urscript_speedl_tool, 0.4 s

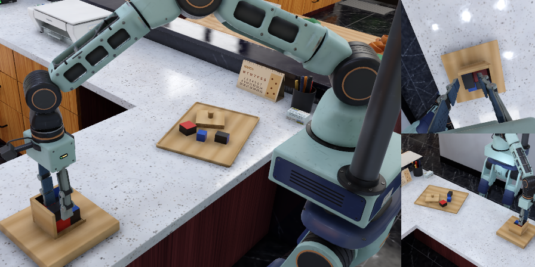R -274 684 793, 1 100 1, -76 0 65, 53. Base. Camera 793, 4 52 86, 100 -7 0

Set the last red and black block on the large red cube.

speedl(in_tool([-0.115, 0.025, -0.055, 0.00, 0.00, 0.00]), a=5)
rq_move(157)
set_base([0.000, 0.000, 0.000])
